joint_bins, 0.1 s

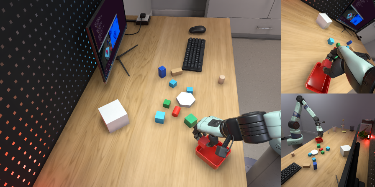R joints -43 32 -71 125 -4 22 64, 383 -204 105, 1 0 -100, 20 -98 1, 25, tips 15 27 124, 21 67 125, 4 67 126, -12 60 122, -28 63 109. Camera 718 8 804, -29 -59 -75, -84 53 -9

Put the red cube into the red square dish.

124 131 129 132 130 126 132 28 128 128 128 128 128 128 128 128 128 128 128 128 128 128 128
